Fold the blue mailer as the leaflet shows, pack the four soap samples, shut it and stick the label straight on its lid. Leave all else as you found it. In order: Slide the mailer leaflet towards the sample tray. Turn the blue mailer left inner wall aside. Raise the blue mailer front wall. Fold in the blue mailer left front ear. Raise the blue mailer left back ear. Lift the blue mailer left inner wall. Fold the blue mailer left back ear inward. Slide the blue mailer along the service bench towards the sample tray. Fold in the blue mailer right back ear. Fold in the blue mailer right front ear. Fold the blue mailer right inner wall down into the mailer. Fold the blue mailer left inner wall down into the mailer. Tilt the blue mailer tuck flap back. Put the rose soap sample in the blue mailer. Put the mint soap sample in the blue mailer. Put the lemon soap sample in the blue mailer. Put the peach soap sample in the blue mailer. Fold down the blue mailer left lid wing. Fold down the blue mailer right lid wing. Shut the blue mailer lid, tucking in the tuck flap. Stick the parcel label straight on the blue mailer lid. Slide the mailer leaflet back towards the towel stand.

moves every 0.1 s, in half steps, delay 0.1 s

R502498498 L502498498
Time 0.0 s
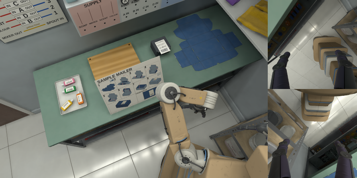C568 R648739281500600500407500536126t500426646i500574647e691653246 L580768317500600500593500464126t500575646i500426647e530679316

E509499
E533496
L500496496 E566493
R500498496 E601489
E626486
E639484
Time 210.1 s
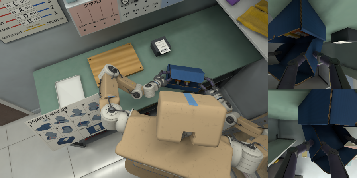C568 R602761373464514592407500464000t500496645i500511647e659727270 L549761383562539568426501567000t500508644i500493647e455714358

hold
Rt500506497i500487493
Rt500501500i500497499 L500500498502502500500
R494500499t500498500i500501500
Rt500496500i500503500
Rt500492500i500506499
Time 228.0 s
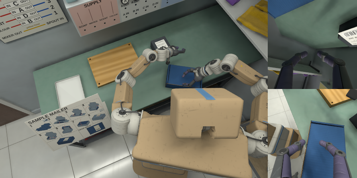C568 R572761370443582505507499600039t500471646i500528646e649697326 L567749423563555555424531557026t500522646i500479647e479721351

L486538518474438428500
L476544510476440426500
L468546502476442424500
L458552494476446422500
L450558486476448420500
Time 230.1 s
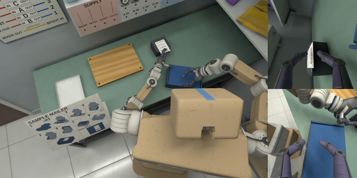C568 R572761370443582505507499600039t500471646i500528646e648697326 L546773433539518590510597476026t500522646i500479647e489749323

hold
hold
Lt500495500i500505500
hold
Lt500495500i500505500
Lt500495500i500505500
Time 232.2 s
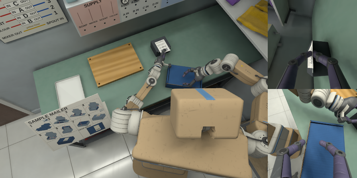C568 R573761371443582506508498600039t500471646i500528646e649697326 L546773434539518590510597476000t500505645i500494647e489749323

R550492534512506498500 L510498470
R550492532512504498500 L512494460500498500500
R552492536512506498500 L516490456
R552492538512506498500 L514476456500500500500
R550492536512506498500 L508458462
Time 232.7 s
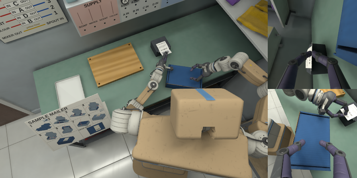C568 R587760381445581517512487598039t500471646i500528646e655695323 L549773427538519591510597476000t500504645i500493647e490752317

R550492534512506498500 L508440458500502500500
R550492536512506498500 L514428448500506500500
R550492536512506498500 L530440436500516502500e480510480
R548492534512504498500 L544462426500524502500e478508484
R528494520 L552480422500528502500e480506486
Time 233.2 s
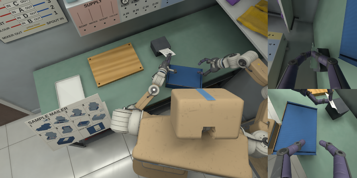C568 R599759390447580527517478596039t500471646i500528646e659694321 L552760416541519589509596475000t500504645i500493647e486755310

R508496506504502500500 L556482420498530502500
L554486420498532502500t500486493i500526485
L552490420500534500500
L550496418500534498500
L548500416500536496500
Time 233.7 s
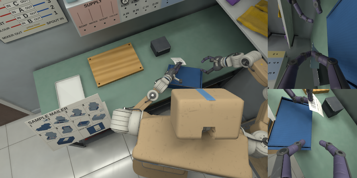C568 R604758394447579532518474595039t500471646i500528646e660694320 L568755393564522574499596473000t500504645i500493647e481757305

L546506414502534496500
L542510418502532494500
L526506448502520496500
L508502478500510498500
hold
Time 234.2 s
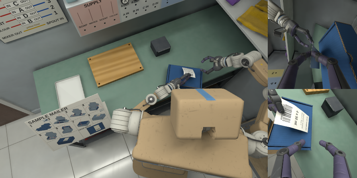C568 R604758394447579532518474595039t500471646i500528646e660694320 L579757373581518555495597474000t500504645i500493647e477758302

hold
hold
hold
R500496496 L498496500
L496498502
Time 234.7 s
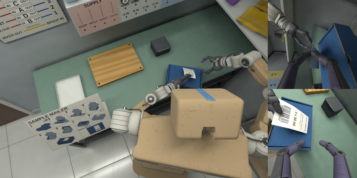C568 R604758394447579532518474595039t500471646i500528646e660694320 L579757373582519554495596474000t500504645i500493647e476757303

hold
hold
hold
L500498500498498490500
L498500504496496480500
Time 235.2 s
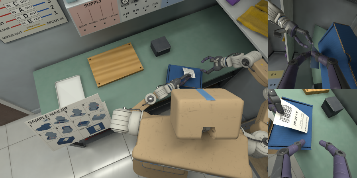C568 R604758394447579532518474595039t500471646i500528646e660694320 L579757373582519554495596474000t500504645i500493647e476757303

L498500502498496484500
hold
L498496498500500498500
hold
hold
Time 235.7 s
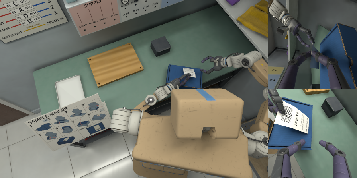C568 R605758394447579532518474595039t500471646i500528646e660694320 L579757374583512555505596472000t500504645i500493647e476758301

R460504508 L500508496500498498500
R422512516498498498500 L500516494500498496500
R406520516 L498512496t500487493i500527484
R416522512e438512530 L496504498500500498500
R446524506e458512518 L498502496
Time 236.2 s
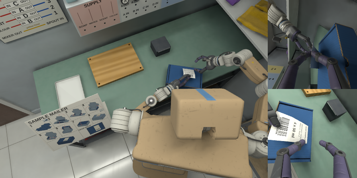C568 R593761397448580530517475595039t500471646i500528646e651696326 L579760374582510556507596472000t500504645i500493647e477758300

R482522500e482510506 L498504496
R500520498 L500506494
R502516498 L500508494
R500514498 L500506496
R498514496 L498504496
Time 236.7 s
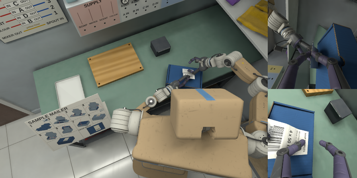C568 R586767398448580531517475595039t500471646i500528646e645698328 L579762373582510556507596472000t500504645i500493647e477758299

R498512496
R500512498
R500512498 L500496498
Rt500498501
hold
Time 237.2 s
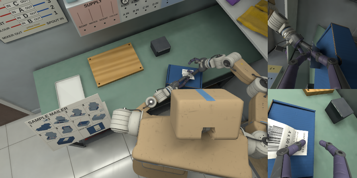C568 R586769398447579530517475595038t500473645i500528646e645700328 L579763373582510556507596472000t500505645i500494647e477758299

hold
R502512498t500497501 Lt500493497i500514493
R502516498 Lt500501500i500501500
Rt500496502 L500494498t500502500i500498500
L500494498t500504500i500496500
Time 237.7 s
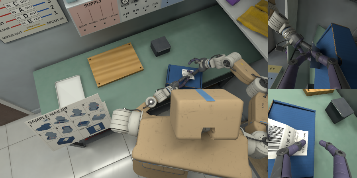C568 R586769398447579530517475595037t500474645i500528646e645700328 L579763373582510556507596472000t500506645i500493647e477758299

Rt500495503 L500494498t500508500i500492499
Rt500494503 L500492498t500509500
Lt500509501
R500516500t500493502 Lt500507501i500498500
Rt500492502 L502496500
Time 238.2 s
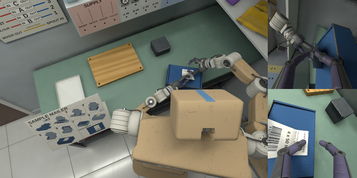C568 R586769398447579530517476595037t500474646i500528646e644700328 L579762373582510556507596472013t500515645i500486646e477758299

hold
Lt500502501
Rt500492502
Lt500501501
L500498498t500500501
